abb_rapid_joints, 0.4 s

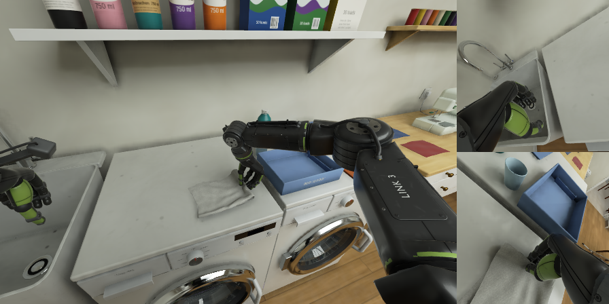R joints 101 32 -111 78 87 -91 131, 555 -233 876, -3 29 -96, 6 -95 -29, 0, tips 14 37 125, 21 51 126, 3 51 126, -12 47 122, -28 49 109. L joints 86 61 -61 119 64 -101 66, 467 282 1025, -1 0 -100, -95 -30 1, 40, tips 15 -19 124, 21 -74 125, 4 -75 125, -13 -75 122, -28 -77 109. Torso joints 351. Base. Camera 108 -27 1339, 79 -26 -55, -31 -95 0
T_ROB_R: MoveAbsJ [101.1,32.2,-111.3,78.4,87.5,-90.5,130.9], vmax, fine, tool0;
T_ROB_R: g_MoveTo 0.0;
T_ROB_R: Set_thumb [14.5,36.7,125.0];
T_ROB_R: Set_index [21.4,50.7,125.8];
T_ROB_R: Set_middle [3.1,51.2,125.5];
T_ROB_R: Set_ring [-12.5,47.0,122.0];
T_ROB_R: Set_little [-27.9,48.8,109.4];
T_ROB_L: MoveAbsJ [85.7,60.7,-61.4,119.2,64.3,-101.1,66.4], vmax, fine, tool0;
T_ROB_L: g_MoveTo 40.5;
T_ROB_L: Set_thumb [15.0,-19.1,124.2];
T_ROB_L: Set_index [20.9,-74.2,125.3];
T_ROB_L: Set_middle [4.1,-74.9,125.3];
T_ROB_L: Set_ring [-12.5,-74.9,121.6];
T_ROB_L: Set_little [-27.7,-76.7,109.0];
Set_torso [351.0];
Set_base [0.0,0.0,0.0];

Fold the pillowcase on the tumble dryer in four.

T_ROB_R: MoveAbsJ [100.6,32.8,-111.4,78.5,86.9,-89.9,130.6], vmax, fine, tool0;
T_ROB_R: g_MoveTo 0.2;
T_ROB_R: Set_thumb [19.6,75.9,104.5];
T_ROB_R: Set_index [18.5,28.3,114.3];
T_ROB_R: Set_middle [4.7,40.6,119.8];
T_ROB_R: Set_ring [-12.5,47.2,121.9];
T_ROB_R: Set_little [-27.7,49.5,109.4];
T_ROB_L: g_MoveTo 40.7;
T_ROB_L: Set_thumb [15.0,-19.2,124.2];
T_ROB_L: Set_index [21.4,-74.8,124.9];
T_ROB_L: Set_ring [-12.8,-75.1,121.2];
T_ROB_L: Set_little [-27.6,-76.7,108.9];
